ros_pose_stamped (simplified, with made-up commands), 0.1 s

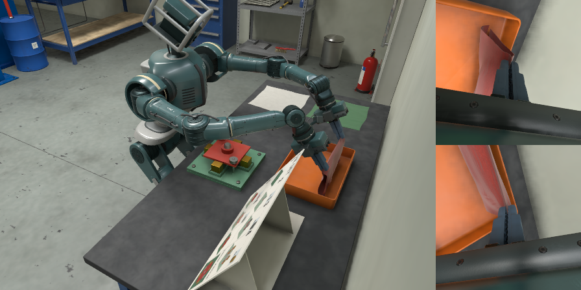R 715 -113 129, 57 12 -81, 82 -5 57, 2. L 710 103 127, 57 -8 -82, 82 11 56, 3. Base. Camera 868 -1001 819, -44 68 -58, 84 54 -1
right_pose: {position: {x: 0.7146, y: -0.1128, z: 0.1288}, orientation: {x: 0.676, y: 0.669, z: 0.260, w: 0.166}}
right_gripper: {position: 0.0022}
left_pose: {position: {x: 0.7096, y: 0.1034, z: 0.1270}, orientation: {x: 0.644, y: 0.704, z: 0.170, w: 0.247}}
left_gripper: {position: 0.0026}
base: {forward: 0.0000, left: 0.0000, turn_left: 0.000}

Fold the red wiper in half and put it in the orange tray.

right_pose: {position: {x: 0.7013, y: -0.1144, z: 0.1188}, orientation: {x: 0.676, y: 0.669, z: 0.261, w: 0.166}}
right_gripper: {position: 0.0000}
left_pose: {position: {x: 0.6966, y: 0.1028, z: 0.1169}, orientation: {x: 0.643, y: 0.703, z: 0.172, w: 0.251}}
left_gripper: {position: 0.0053}
base: {forward: -0.0001, left: 0.0001, turn_left: 0.000}
